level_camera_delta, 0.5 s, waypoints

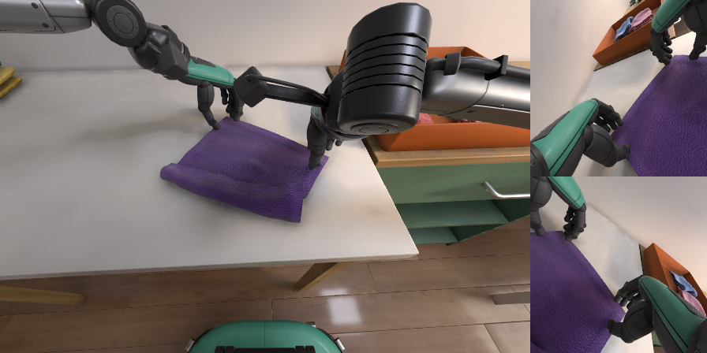R 91 259 244, 2 100 2, 20 -2 98, 32, tips 15 23 124, 21 71 126, 4 71 125, -12 72 122, -28 74 109. L -87 261 349, 2 100 1, -77 2 -63, 33, tips 15 -23 124, 21 -71 125, 4 -71 125, -12 -72 121, -28 -74 109. Base. Head 0 32. Camera 1085, 0 81 59, 100 0 0

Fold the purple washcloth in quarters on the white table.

R501505501500500500500t500500500i500500500m500500500r500500500l500499500 L500506500500500500501t500499500i500501500m500500500r500500500l500500500 B500500500
